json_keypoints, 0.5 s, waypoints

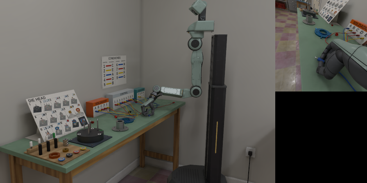R 451 146 -2, -18 29 -94, 85 53 0, 1, tips 22 40 127, 25 68 129, 8 52 86, -13 49 77. Base. Camera 202 2208 586, 16 -97 -18, -99 -16 0
{"arm": {"points": [473.0, 111.6, 110.8, 442.2, 140.7, -2.0, 460.3, 152.0, -2.0], "thumb": [22.3, 39.9, 127.4], "index": [24.6, 68.2, 129.3], "middle": [8.0, 52.5, 86.2], "ring": [-13.2, 48.9, 76.6]}, "base": [0.0, 0.0, 0.000]}

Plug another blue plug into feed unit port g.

{"arm": {"points": [473.0, 111.6, 112.2, 442.8, 141.0, -0.5, 459.7, 151.7, -0.5], "thumb": [23.0, 48.7, 125.2], "index": [26.1, 60.2, 126.5], "middle": [8.1, 52.5, 78.7], "ring": [-13.2, 49.4, 70.8]}, "base": [0.1, 0.0, 0.000]}
